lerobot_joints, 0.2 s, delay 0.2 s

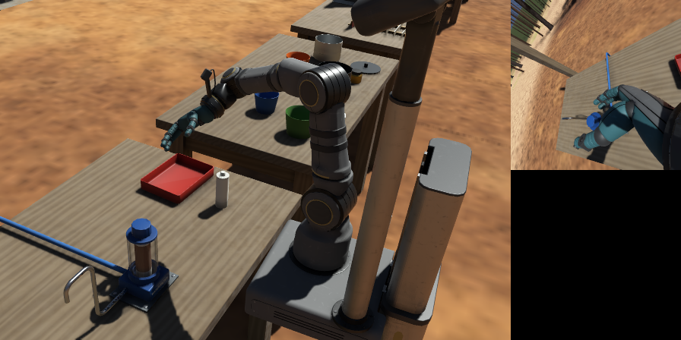R joints 9 5 -20 111 63 81 3, 436 22 355, -13 98 -15, 78 1 -63, 65, tips 13 1 104, 18 78 106, 3 79 105. Torso joints 568. Base. Camera -116 993 1003, 28 -79 -55, -92 -38 7
{"j1.pos": 8.6, "j2.pos": 5.5, "j3.pos": -20.4, "j4.pos": 110.9, "j5.pos": 63.1, "j6.pos": 81.2, "j7.pos": 3.0, "grip.pos": 81, "thumb_x.pos": 12.8, "thumb_y.pos": 0.6, "thumb_z.pos": 104.5, "index_x.pos": 17.7, "index_y.pos": 78.1, "index_z.pos": 105.5, "middle_x.pos": 3.4, "middle_y.pos": 79.0, "middle_z.pos": 105.3, "t1.pos": 567.6, "forward.pos": 0.0, "left.pos": 0.0, "turn_left.pos": 0.0}

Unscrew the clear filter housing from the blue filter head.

{"j1.pos": -6.6, "j2.pos": 23.4, "j3.pos": -18.2, "j4.pos": 88.3, "j5.pos": 39.9, "j6.pos": 86.3, "j7.pos": 43.5, "grip.pos": 76, "thumb_x.pos": 12.8, "thumb_y.pos": 1.8, "thumb_z.pos": 104.1, "index_x.pos": 17.7, "index_y.pos": 76.9, "index_z.pos": 105.1, "middle_x.pos": 3.4, "middle_y.pos": 76.8, "middle_z.pos": 105.3, "t1.pos": 567.6, "forward.pos": -0.2, "left.pos": 0.1, "turn_left.pos": 0.0}
